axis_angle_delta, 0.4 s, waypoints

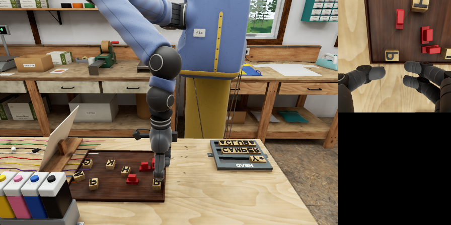R 849 -68 73, -1 0 -100, -98 -19 1, 33, tips 0 -28 159, 15 26 160, -15 27 160. Base. Camera 1360 92 554, -87 -23 -44, -25 97 0

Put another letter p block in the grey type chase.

position: 1.0 -1.6 -1.8; rotation: -0.10 -0.06 0.99 3.0; gripper: 3.2; thumb: 0.0 0.0 0.0; index: 0.0 0.0 0.0; middle: 0.0 0.0 0.0
base: 0.0 0.0 0.0
